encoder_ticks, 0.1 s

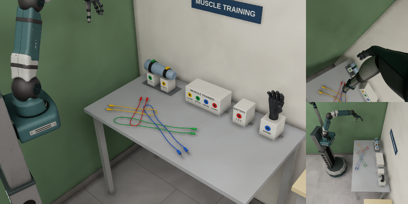R joints -35 21 80 42 0, 564 368 567, 0 0 -100, 82 57 0, 96, tips 15 -12 123, 21 106 124, 4 106 125. Torso joints 799. Base. Camera -166 -1320 1228, 44 70 -56, 82 -56 -6
1653,2284,2963,2525,2051,96,15,-12,123,21,106,124,4,106,125,799,0,0,2048

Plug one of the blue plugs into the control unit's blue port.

1653,2283,2962,2526,2051,92,15,-12,123,18,106,124,4,73,116,799,0,0,2048
